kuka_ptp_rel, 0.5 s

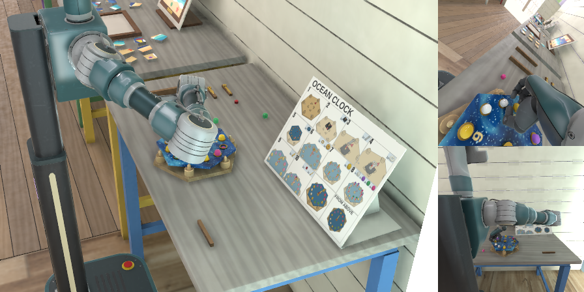R joints 63 63 -87 137 77 -50 -21, 301 -54 61, 1 0 -100, -2 100 0, 10, tips 17 29 107, 18 62 108, 7 45 63, -10 42 56, -22 42 51. Torso joints 733. Base. Camera -152 -1587 1049, 30 78 -55, 93 -36 0

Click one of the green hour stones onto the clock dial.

PTP_REL {A1 4.80, A2 -11.75, A3 2.20, A4 -20.97, A5 12.40, A6 -3.10, A7 -11.90}
GRIP(21.3)
SET_thumb({thumb_x -1.0, thumb_y -6.6, thumb_z 0.7})
SET_index({index_x -2.0, index_y 8.3, index_z 0.2})
SET_middle({middle_x 0.0, middle_y -1.3, middle_z 11.7})
SET_ring({ring_x 0.3, ring_y -1.7, ring_z 7.5})
SET_little({little_x 0.5, little_y -3.4, little_z 6.6})
